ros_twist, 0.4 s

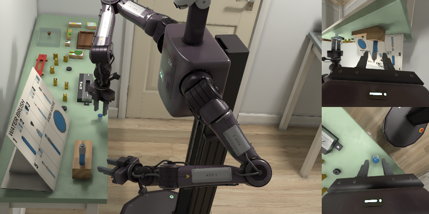R 334 -207 58, 0 0 -100, -64 77 0, 38. L 384 190 117, 59 -71 -38, 77 64 0, 42. Base. Camera 645 1352 1298, -28 -75 -60, -96 26 12

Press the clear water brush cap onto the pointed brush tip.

right_twist: {linear: {x: 0.004, y: 0.005, z: -0.067}, angular: {x: 0.00, y: 0.00, z: 0.00}}
right_gripper: {position: 0.038}
left_twist: {linear: {x: 0.000, y: 0.000, z: 0.000}, angular: {x: 0.00, y: 0.00, z: 0.00}}
left_gripper: {position: 0.042}
cmd_vel: {linear: {x: 0.000, y: 0.000}, angular: {z: 0.000}}
